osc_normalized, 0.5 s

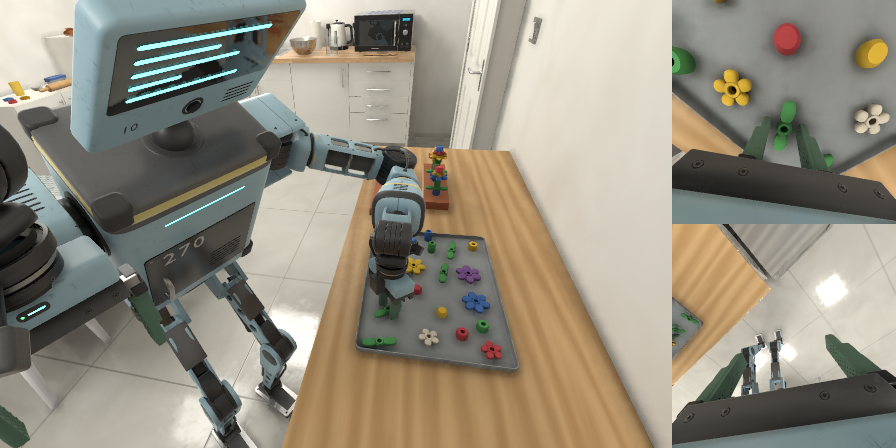R 420 -269 1145, 0 0 -100, 0 -100 0, 110. L 445 222 799, 0 0 -100, 91 -41 0, 36. Base. Camera 712 -247 1429, -54 61 -58, 77 64 -5

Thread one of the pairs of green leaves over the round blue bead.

[0.000, 0.000, 0.000, 0.000, 0.000, 0.000, -1.00, 0.001, 0.001, -0.002, 0.000, 0.000, 0.000, 0.71, 0.000, 0.000, 0.000]
